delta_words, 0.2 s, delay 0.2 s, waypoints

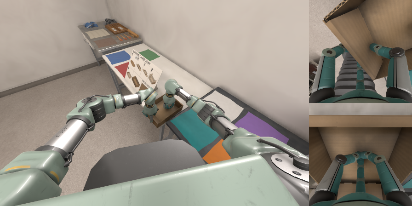R 107 684 491, 0 100 1, 15 1 -99, 0, tips 0 -4 146, 4 4 146, -5 4 146. L -28 660 386, 0 100 1, 78 -1 62, 44, tips 0 34 145, 24 -15 145, -23 -15 145. Base. Head -10 52. Camera 1501, 0 79 61, 100 0 0

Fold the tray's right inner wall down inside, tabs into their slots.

R down 11 near 1 tipnear 1 open 41t500526481i468480469m532481470 L left 4 down 11 near 1 tipaway 0 close 5t500496500i498503500m503503500 B500500500 E499500
